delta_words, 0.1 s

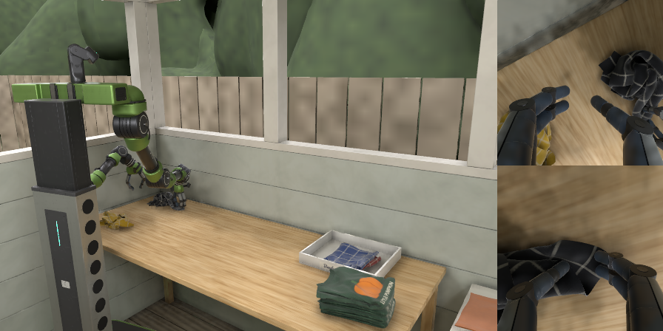R -441 842 2362, 1 100 -1, 65 -1 -76, 36, tips 0 -24 145, 12 28 147, -12 29 147. L -692 723 2374, 1 100 9, 94 -4 35, 30, tips 0 24 145, 12 -23 147, -12 -23 146. Base. Camera 1659, -1 25 97, 100 2 0

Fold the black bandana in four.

R left 1 down 3 near 2 tipaway 0 close 14t500506498i500492498m500494499 L right 0 open 1t500500500i500499500m500500500 B500500500
